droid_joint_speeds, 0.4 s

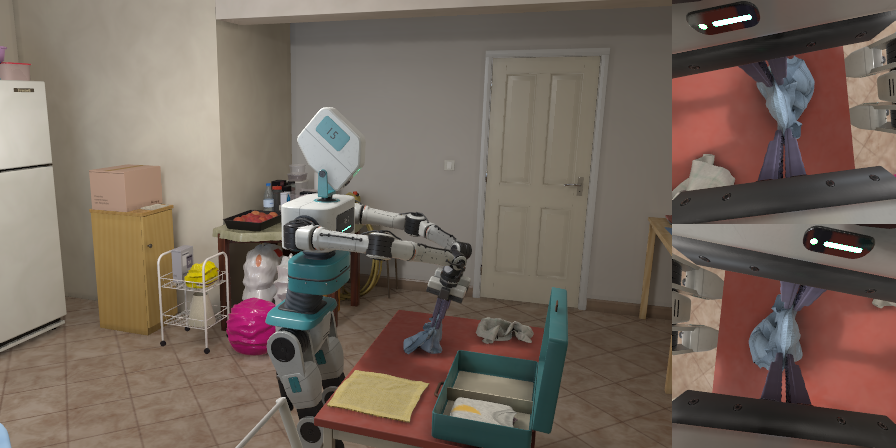R joints 91 10 -109 58 113 -82 -46, 512 -61 102, -24 7 -97, 97 1 -24, 6. L joints 83 8 -94 55 100 -89 -44, 512 42 103, -24 -6 -97, -97 2 24, 5. Torso joints 386. Base. Camera 860 -2086 895, -33 92 -21, 94 34 0

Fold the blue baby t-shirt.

[0.01, -0.04, -0.05, -0.15, -0.06, 0.12, -0.09, 0.99, 0.01, -0.12, -0.01, -0.23, -0.10, 0.11, -0.11, 0.98, -0.001, 0.000, 0.000, 0.000]
